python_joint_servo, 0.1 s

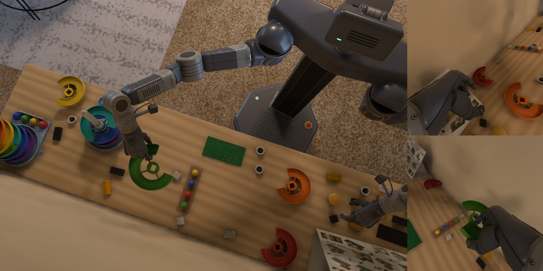R joints 43 96 -46 23 90 -98 -47, 609 -409 1112, -10 19 -98, 81 59 3, 20, tips 17 23 124, 16 71 125, 6 45 63, -10 43 56, -22 42 51. L joints 94 78 -77 107 98 -64 0, 433 330 998, 2 -27 -96, -97 24 -8, 28, tips 15 -17 125, 15 -76 126, 7 -44 74, -10 -40 66, -21 -39 60. Torso joints 547. Base. Camera 687 -143 2250, -19 -11 -98, -49 87 0
right.servo_j([0.750, 1.680, -0.807, 0.403, 1.572, -1.710, -0.819])
right.gripper.move(0.020)
right.move_thumb(0.017, 0.023, 0.124)
right.move_index(0.016, 0.071, 0.125)
right.move_middle(0.006, 0.045, 0.063)
right.move_ring(-0.010, 0.043, 0.056)
right.move_little(-0.022, 0.042, 0.051)
left.servo_j([1.635, 1.368, -1.347, 1.872, 1.703, -1.116, 0.008])
left.gripper.move(0.028)
left.move_thumb(0.015, -0.017, 0.125)
left.move_index(0.015, -0.076, 0.126)
left.move_middle(0.007, -0.044, 0.074)
left.move_ring(-0.010, -0.040, 0.066)
left.move_little(-0.021, -0.039, 0.060)
torso.move(0.547)
base.move(0.000, 0.000, 0.000)

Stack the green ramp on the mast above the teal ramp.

right.servo_j([0.753, 1.681, -0.805, 0.395, 1.573, -1.712, -0.828])
right.gripper.move(0.005)
right.move_thumb(0.018, 0.043, 0.119)
right.move_index(0.018, 0.052, 0.120)
right.move_middle(0.006, 0.044, 0.063)
right.move_little(-0.021, 0.042, 0.051)
left.servo_j([1.635, 1.371, -1.346, 1.881, 1.700, -1.114, 0.019])
left.move_index(0.015, -0.075, 0.126)
left.move_little(-0.021, -0.039, 0.059)
base.move(-0.002, -0.015, 0.000)
